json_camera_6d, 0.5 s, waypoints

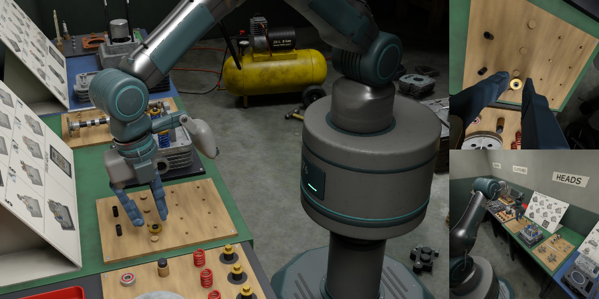R -123 116 992, 19 82 54, 93 -32 16, 29. Base. Camera 635, -4 -86 -51
{"arm": {"position": [-0.123, 0.116, 0.992], "rotation": [-0.309, -0.472, 0.826, 0.932, -0.323, 0.164], "gripper": 0.029}, "base": [0.000, 0.000, 0.000]}

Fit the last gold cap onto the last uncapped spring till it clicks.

{"arm": {"position": [-0.121, 0.135, 1.005], "rotation": [-0.308, -0.474, 0.825, 0.933, -0.320, 0.165], "gripper": 0.029}, "base": [0.000, 0.000, 0.000]}
